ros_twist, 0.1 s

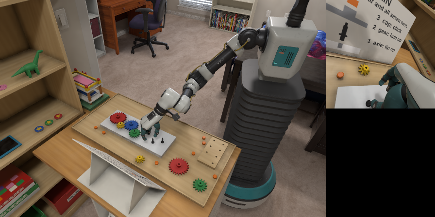R 487 -554 89, 0 -1 -100, 65 -76 1, 22, tips 15 21 124, 15 73 126, 6 43 73, -10 41 63, -22 39 57. Base. Camera 1167 -302 886, -73 -20 -65, -27 96 1

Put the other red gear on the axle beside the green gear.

twist: {linear: {x: 0.098, y: 0.202, z: -0.001}, angular: {x: 0.03, y: -0.03, z: -0.11}}
gripper: {position: 0.022}
thumb: {thumb_x: 0.000, thumb_y: 0.000, thumb_z: 0.000}
index: {index_x: 0.000, index_y: 0.000, index_z: 0.000}
middle: {middle_x: 0.000, middle_y: 0.000, middle_z: 0.000}
ring: {ring_x: 0.000, ring_y: -0.003, ring_z: 0.017}
little: {little_x: -0.003, little_y: 0.000, little_z: 0.015}
cmd_vel: {linear: {x: 0.000, y: 0.000}, angular: {z: 0.00}}
